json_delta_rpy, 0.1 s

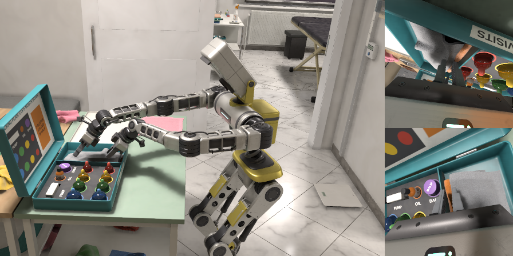R 759 -146 78, 62 -4 -78, -31 -93 -20, 15. L 619 -105 76, 56 -33 -76, 32 93 -17, 15. Base. Camera 799 1439 955, -31 -84 -43, -94 33 5

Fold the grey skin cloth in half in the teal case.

{"right": {"position": {"x": -4.9, "y": -0.2, "z": 14.0}}, "left": {"position": {"x": -4.0, "y": 0.4, "z": 14.6}}}
